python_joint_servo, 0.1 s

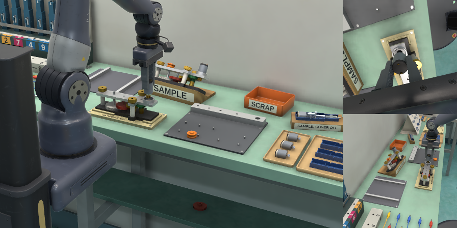R joints 13 18 109 0 54 77, 386 -78 123, 0 0 -100, -100 0 0, 27. Torso joints 561. Base. Camera -1055 -851 782, 82 39 -42, 44 -90 1
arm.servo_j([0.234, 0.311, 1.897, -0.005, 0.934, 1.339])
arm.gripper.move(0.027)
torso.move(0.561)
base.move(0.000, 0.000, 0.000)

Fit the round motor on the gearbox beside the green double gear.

arm.servo_j([0.232, 0.314, 1.902, -0.006, 0.926, 1.336])
arm.gripper.move(0.000)
